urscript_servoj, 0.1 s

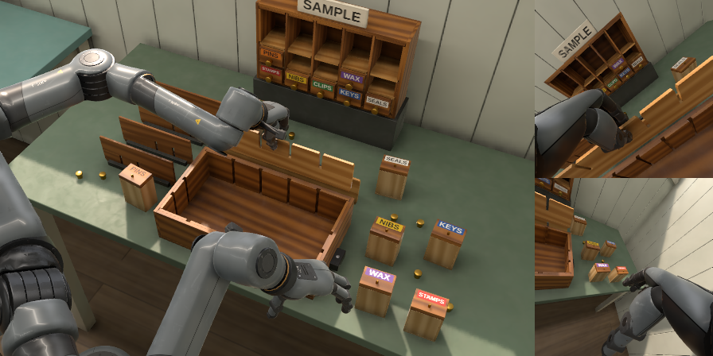R joints -25 80 45 133 72 -85 43, 442 -436 261, -1 -1 -100, 96 -27 -1, 96, tips 17 -13 122, 29 106 123, 6 107 125, -18 107 121. L joints 88 26 -74 82 49 -94 98, 671 -35 202, 8 3 -100, -89 -44 -8, 1, tips 17 -36 123, 24 -54 125, 6 -54 124, -13 -42 57. Torso joints 612. Base. Camera 71 -846 1164, 39 56 -73, 81 -58 0
servoj([-0.4393, 1.3888, 0.7816, 2.3174, 1.2544, -1.4764, 0.7525]) # right
rq_move(0) # right
set_thumb([0.017, -0.013, 0.122]) # right
set_index([0.029, 0.106, 0.123]) # right
set_middle([0.006, 0.107, 0.125]) # right
set_ring([-0.018, 0.107, 0.121]) # right
servoj([1.5309, 0.4494, -1.2967, 1.4237, 0.8580, -1.6474, 1.7108]) # left
rq_move(252) # left
set_thumb([0.017, -0.036, 0.123]) # left
set_index([0.024, -0.054, 0.125]) # left
set_middle([0.006, -0.054, 0.124]) # left
set_ring([-0.013, -0.042, 0.057]) # left
set_torso([0.612])
set_base([0.000, 0.000, 0.0000])

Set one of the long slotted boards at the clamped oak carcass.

servoj([-0.4398, 1.3877, 0.7826, 2.3184, 1.2538, -1.4768, 0.7523]) # right
set_index([0.029, 0.106, 0.124]) # right
servoj([1.5325, 0.4324, -1.2857, 1.5590, 0.8772, -1.7571, 1.8184]) # left
rq_move(254) # left
set_thumb([0.019, -0.051, 0.118]) # left
set_index([0.023, -0.046, 0.122]) # left
set_middle([0.006, -0.048, 0.121]) # left
set_ring([-0.013, -0.041, 0.057]) # left
set_base([0.000, 0.000, 0.0003])
